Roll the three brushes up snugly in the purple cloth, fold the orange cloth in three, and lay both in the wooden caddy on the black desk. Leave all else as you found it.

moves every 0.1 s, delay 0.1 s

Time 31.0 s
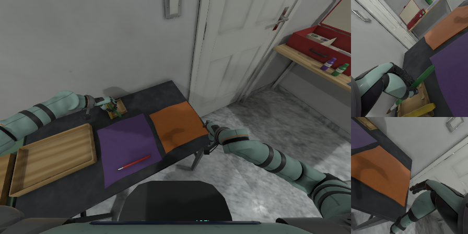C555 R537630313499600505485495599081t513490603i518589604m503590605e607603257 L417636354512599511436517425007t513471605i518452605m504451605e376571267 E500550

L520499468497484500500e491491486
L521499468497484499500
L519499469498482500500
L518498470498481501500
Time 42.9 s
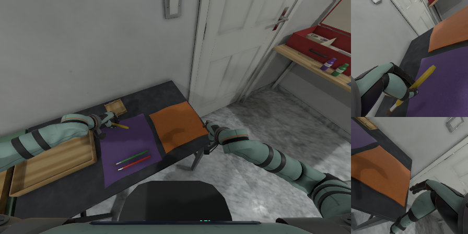C555 R537630313499600505485495599081t513490603i518589604m503590605e607603257 L426636331506599510476511404007t513473604i518453605m503452605e371575250 E500550

L520500474497481501500
L521500474497482501500
L521500474497483501500
L520500473497482501500
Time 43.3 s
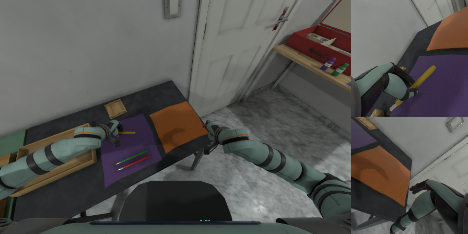C555 R536630313499600505485495599081t513490603i518589604m503590605e607603257 L435636320503600507504507400007t513473604i518453605m503452605e376589246 E500550

L520500474497482501500
L519501476497482501500
L517502478497483501500
L515508481497488501500e532527491
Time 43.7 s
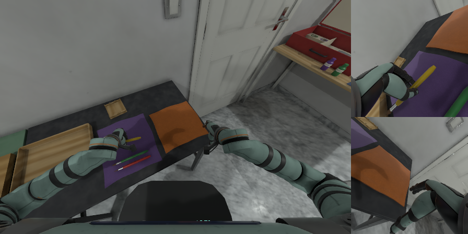C555 R536630313499600505485495599081t513490603i518589604m503590605e607603257 L443636309501600505531504405007t513473604i518453605m503452605e389605242 E500550

L513516484498492501500e521517492
L508521490499496501500e509507495
L503522496e499499499
L501516498e496497501
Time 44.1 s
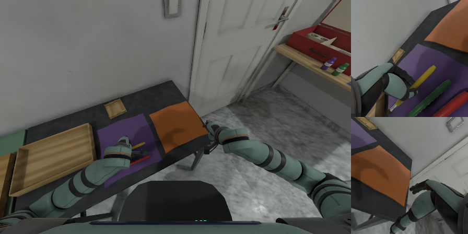C555 R536630313499600505485495599081t513490603i518589604m503590605e607603257 L447642302499600502544502410007t513473604i518453605m503452605e397613238 E500550

L500509499e498498501
Le499499501
L500500499
hold
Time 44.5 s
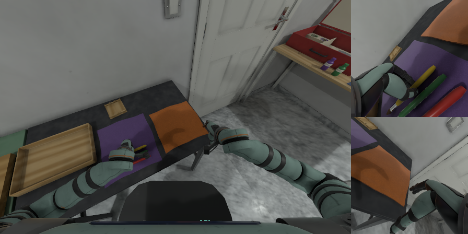C555 R536630313499600505485495599081t513490603i518589604m503590605e607603257 L448648302499600502544502410007t513473604i518453605m503452605e397612238 E500550

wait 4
L499499499
hold
hold
hold
Lt500494499i500504499m500502500
L500498499t500499500i500501500m500501500
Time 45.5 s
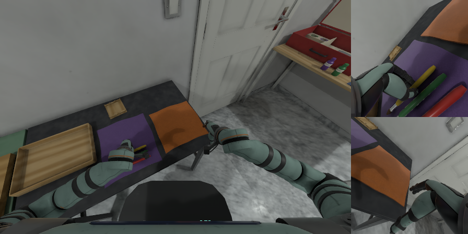C555 R536630313499600505485495599081t513490603i518589604m503590605e607603257 L447648302499600502544502410007t513473604i518453605m503452605e396612238 E500550

Lt500501500i500499500m500499500
Lt500501500i500498500m500498500
Lt500502499m500497499
Lt500502500i500497500m500497500
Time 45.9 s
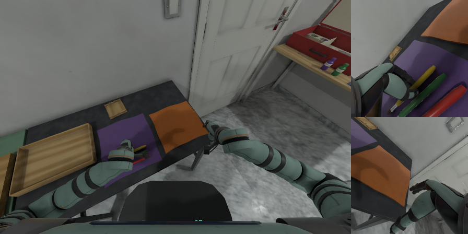C555 R536630313499600505485495599081t513490603i518589604m503590605e607603257 L447648302499600502544502410011t513475605i518451606m503451605e396612238 E500550

Lt500505500i500492500m500493500
Lt500503500
hold
Lm501498500
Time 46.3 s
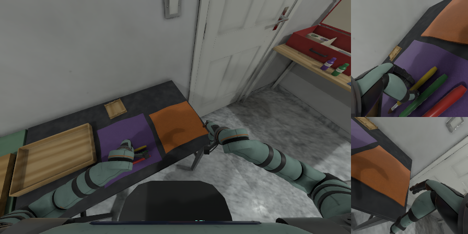C555 R536630313499600505485495599081t513490603i518589604m503590605e607603257 L447648302499600502544502410020t513478604i518445606m503445605e396612238 E500550

L500493499
L500483499
L500475499
L500472499e509506501
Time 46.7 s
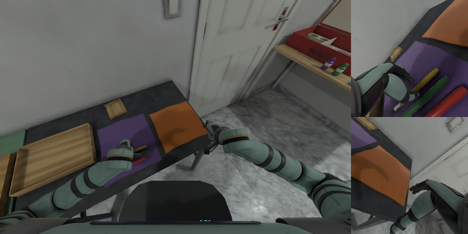C555 R536630313499600505485495599081t513490603i518589604m503590605e607603257 L447645302499600502544502410023t513478604i518443606m504443605e397612237 E500550

L500477499e508505502
L500488500e505503502
Le502501501
hold
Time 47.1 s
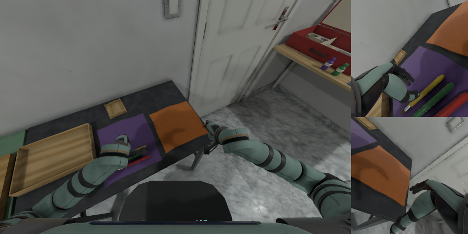C555 R536630313499600505485495599081t513490603i518589604m503590605e607603257 L447636302499600502544502410023t513478604i518443606m504443605e400614238 E500550

hold
B500500502
B499502512
L500499499 B497505527
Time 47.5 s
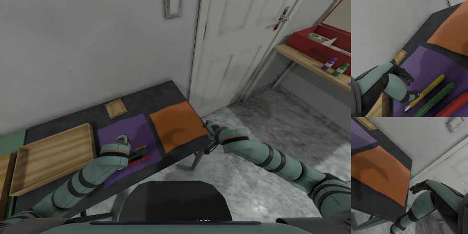C555 R536630313499600505485495599081t513490603i518589604m503590605e607603257 L447636302499600502544502410023t513478604i518443606m504443605e400614238 E500550

B495507541
B494508553
B493509563
B493510568
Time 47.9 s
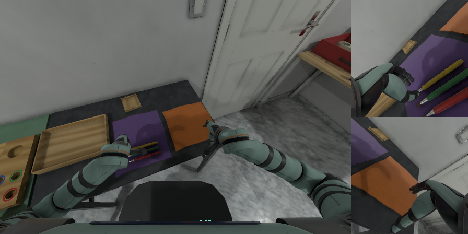C555 R536630313499600505485495599081t513490603i518589604m503590605e608603255 L447636302499600502544502410023t513478604i518443606m504443605e401614240 E500550

B493511570
B493511568
B493510563
B494508555
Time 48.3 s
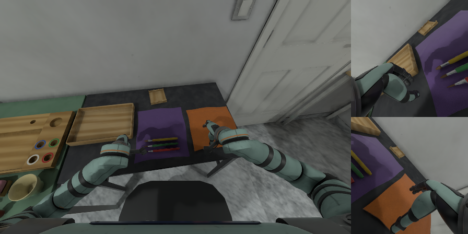C555 R536630313499600505485495599081t513490603i518589604m503590605e608603255 L447636302499600502544502410023t513478604i518443606m504443605e401614240 E500550

B495507544
B497505530
B499502514
hold
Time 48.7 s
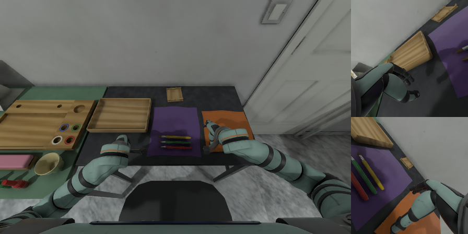C555 R537630313499600505485495599081t513490603i518589604m503590605e608603257 L448636302499600502544502410023t513478604i518443606m504443605e401614239 E500550

hold
hold
hold
hold
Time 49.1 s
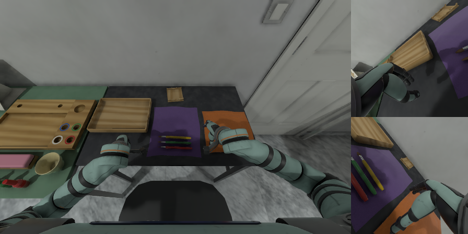C555 R536630313499600505485495599081t513490603i518589604m503590605e607603257 L447636302499600502544502410023t513478604i518443606m504443605e400614238 E500550

hold
hold
R498501497500501500500t500501500i500499500m500499500 L506500500500503500500t500501500m500499500
R494504494499503500500t500506501i500494501m500493500 L513501501500507500500t500505500i500496499m500496500
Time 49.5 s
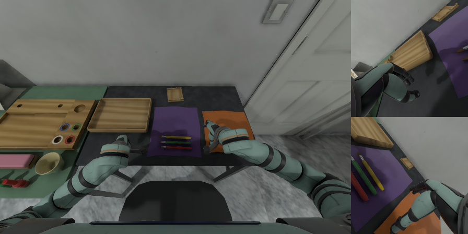C555 R536630313499600505485495599081t513490603i518589604m503590605e607603257 L448636302499600502543502410023t513478604i518443606m504443605e400614238 E500550

R491508491498504500500t500511501i500489501m500488500 L520502501499512500500m500496500
R489510489498505500500t500515501i500486501m500488500 L526503502499515499500i500496500
R488511488498506500500t500513500i500488500m500488500 L528504502499516499500e500496522
R488511488498506499500t500512500i500489500m500488500 L528504502499516499500e500495523
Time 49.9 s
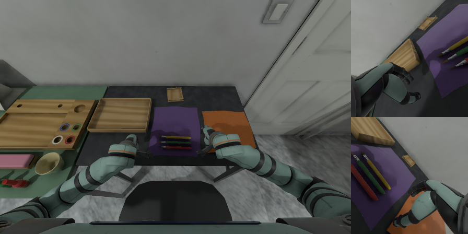C555 R532634309499600502492498600062t513502605i518576606m503577605e602608255 L457638303499600501526501403031t513483604i518439605m504439605e401614243 E500550

R487510488499506499500t500512500i500489500m500488500 L528503503499516499500e502495522
R488510489499505500500t500506500i500494500m500490500 L527503502499515499500e504496521
R491508491498504500500t500504500i500495500m500495500 L521502501499512499500
R495504494499503500500t500503500i500497500m500497500 L513501501500508499500
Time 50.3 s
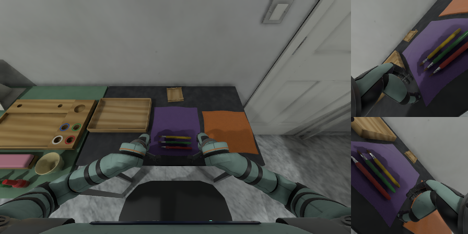C555 R527639304500600500500500600038t513514605i518565606m504564605e594615252 L469640304499600499503499400032t513483604i518438606m504439605e402612253 E500550

R498501497t500509499i500493499m500497499 L506499500
Rt500501500i500498500m500499500 L502499499500501500500
Rt500507499i500495499m500497500
R500499499t500498500i500502500m500500501
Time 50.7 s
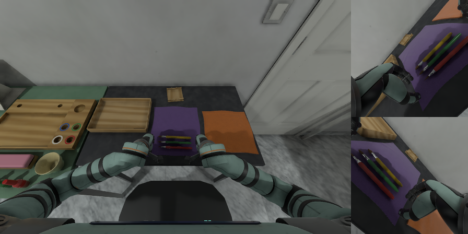C555 R526640303500600499502501600027t513520604i518559605m504561605e591616250 L472640304500600499498499400032t513483604i518438606m504439605e403612255 E500550

hold
Rm500501500
R500504498 L499504498
R500514497 L499513497
R499518497 L500518497
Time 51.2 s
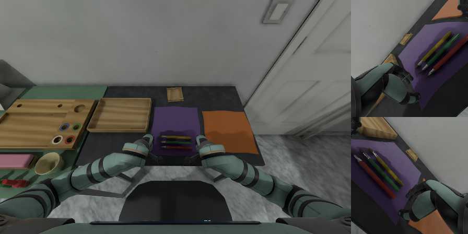C555 R526642303500600499502501600031t513517604i518561605m504561605e592616250 L471642304500600499498499400032t513483604i518438606m504439605e402612255 E500550

R500517498 L500517497
R500511499e505496502 L500511498
R500504499 L500505499
hold
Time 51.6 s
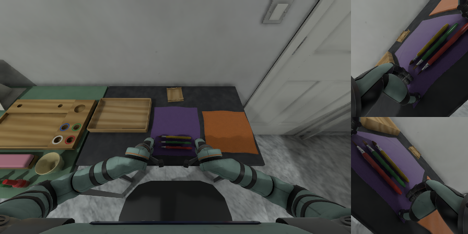C555 R526649303500600500502500600031t513517604i518561605m504561605e594615250 L471649304500600500498500400032t513483604i518438605m504439605e401612254 E500550

Rm500501500
Lm500499500
Rt500505500i500496500m500496500 Lt500495500i500505500m500505500
R500501499 L500501499499500500500
Ri500496500 Li500505500
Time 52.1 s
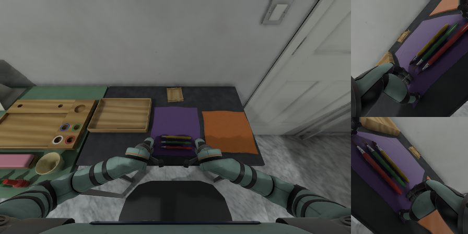C555 R526649303500600500502500600028t513519604i518560605m504560605e594615251 L471649304500600500498500400028t513481604i518440605m504441605e401612254 E500550

Rt500504500i500496500m500496500 Lt500497500i500505500m500505500
Ri500496500m500496500 Lt500497500i500505500
Rt500504500i500496500m500496500 Lt500497500i500505500m500505500
Rt500504500i500496500m500496500 Lt500496500i500505500m500505500
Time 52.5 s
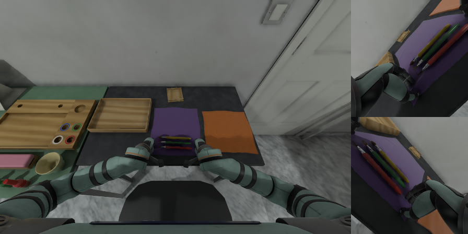C555 R526649303500600499502501600020t513522604i517555605m504555605e594615251 L471649304500600500498500400018t513477604i518446605m504447605e401612254 E500550

Ri500496500m500496500 Li500505500m500505500
Rt500504500i500496500m500496500 Lt500496500i500505500m500505500
Rt500504500i500496500m500496500 Lt500496500i500505500m500505500
Rt500504500i500496500m500496500 Lt500496500i500505500m500505500
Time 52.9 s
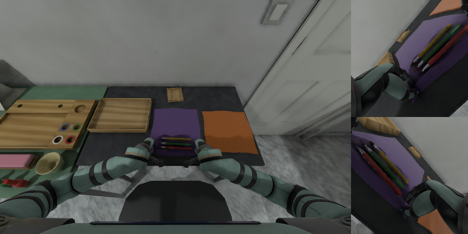C555 R526649303500600499502501600012t512526604i517551605m504550605e594615251 L471649304500600500498500400008t513473604i518452605m504453605e401612254 E500550

Rt500504500i500496500m500496500 Lt500496500i500505500m500505500
Rt500504500i500496500m500496500 Lt500496500i500505500m500505500
Rt500504500i500496500m500496500 Lt500496500i500505499m500505500
R501499500t500505500i500496500m500496500 L500499500t500495500i500505499m500504500
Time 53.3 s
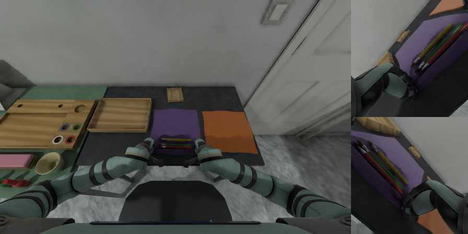C555 R526649303500600499502501600004t512530604i517546605m504546605e594615251 L471649304500600499498499400000t513470605i518457606m504458605e401612254 E500550

R501495502t500505500i500495500m500495500 L500495501t500497500i500503499m500502500
R500489503t500506500i500495499m500495500 L500489503t500494498i499505498m500502499
R499482504t500506500i500495499m500495500 L500482504t500491497i499506498m500503498e501498508
R500480507t500507499i500495498 L500480507
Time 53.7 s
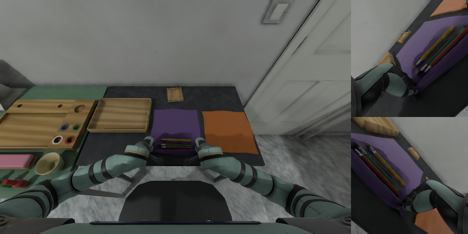C555 R526646304500600499502501600000t513532605i518543606m503541606e593615250 L471646305500600499498499400000t513470605i518459605m504460606e402612254 E500550

R501482511i500498499m500498499 L501481511
R500485511t501510497i499494498m500497498 L501485511
R500490508 L500491508
R500495504i499494498 L500495504
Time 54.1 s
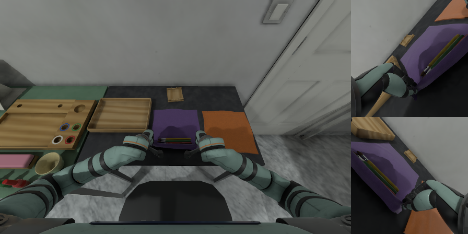C555 R526639308500600499502501600000t512535605i518543606m503539605e590616253 L472639309500600499498499400000t513470605i518459605m503461605e403611258 E500550

L500497501
R500498499m501497499
hold
hold
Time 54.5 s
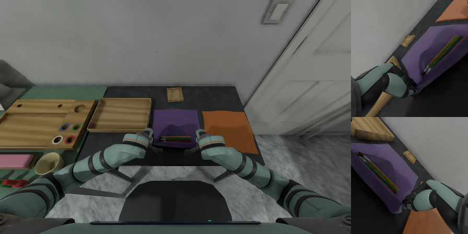C555 R526638309500600499502501600000t512536605i518543606m503539606e590616254 L472638310500600499498499400000t513470605i518459605m503461605e404611259 E500550

hold
R501500504e503496507 L500499503
R501501511501499500500 L500500509501499500500
R501501518502499500500 L501502516502499500500
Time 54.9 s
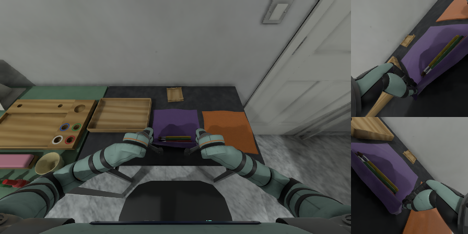C555 R526638311500600500502500600000t513535605i518542606m504539606e590615256 L471638312500600499498499400000t513470605i518459605m503461605e403611260 E500550

R501503522502499500500 L501503520502499500500
R500505523 L500505521
R500506521 L500506520e500493513
R500507518 L500507518e500493512
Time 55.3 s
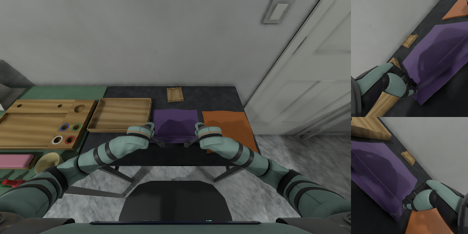C555 R526641320500600501501499600000t513535605i518542605m504539606e591612261 L472641320500600501499501400000t513470605i518459605m503461605e405609264 E500550

R500509516 L500509516e501496509
R500511509 L500511510501500499500e501498504
R501511503 L500511503
R501508499 L500508499
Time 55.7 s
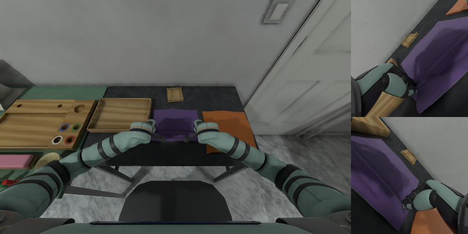C555 R526646326500600501501499600000t513535605i518542605m504539606e591611265 L472646327500600501499501400000t513470605i518459605m503461605e405607267 E500550

R500504498 L500504498
R500501499 L500501498
Rt501508497
R500499499
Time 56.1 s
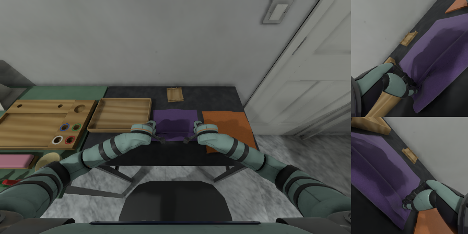C555 R526648326500600502501498600000t513535605i518542605m504539606e591611265 L472648326500600502499502400000t513470605i518459605m503461605e405608267 E500550

hold
L500499499
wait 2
L499499499
hold
L500499499
hold
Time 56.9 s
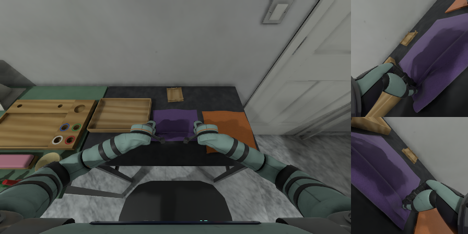C555 R526648326500600502501498600000t513535605i518542605m504538606e591611264 L472648326500600502499502400000t513470605i518459605m503461605e405608267 E500550

hold
Rt501507498i500497499m500500499 Lt500492498i499504499m500501500
R500498499t500500499i500503500m499507500 Lt500498499i500497500m500494500
Rt500492499i500511500m499512500 Lt500504499i500489501m500487500
Rt500489500i500512500m500514501 Lt500507499i500487500m500486500
Rt500489500i500511499m500511500 Lt500507500i500486499m500489500
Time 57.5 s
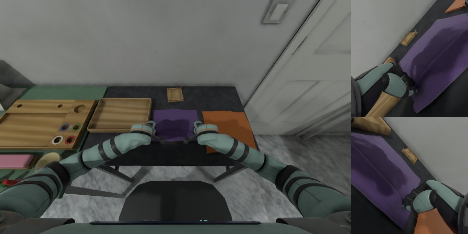C555 R526648326500600502501498600002t513532604i518546606m503547605e591611264 L472648326500600502499502400005t513471604i518454606m503453605e405608267 E500550

Rt500494500 Li500493499
hold
hold
R500492499 L500491499
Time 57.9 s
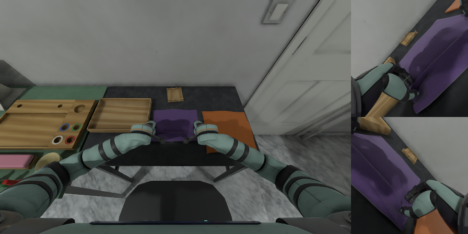C555 R526648326500600502501498600018t513524604i518555605m503555605e591611264 L472648326500600502499502400019t513477604i518445605m503445605e405608267 E500550

R500480499e501497505 L500479499
R500472499 L500472499
R500470499 L500470499
R500477499 L500477500e502497508
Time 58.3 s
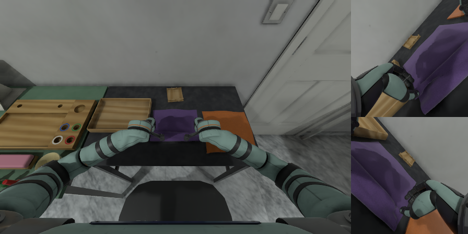C555 R526639326500600502501498600019t513524604i518555605m503555605e591610266 L472639326501600502499502400019t513477605i518445605m503445605e405607268 E500550

R500488500 L500489500
hold
L500498499
hold
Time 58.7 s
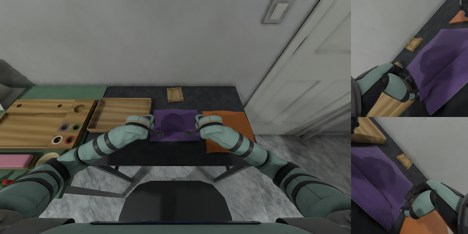C555 R526635326500600501501499600019t513524604i518555605m503555605e590610267 L472635326500600502499502400019t513477605i518445605m503445605e405606269 E500550

Lt503498500i500496501
Lt522489498i501481501m500489503
Lt539473488i503457493m500468504
R500499499 Lt539458474i504448483m500444493
Lt519451464i503459479m500444482
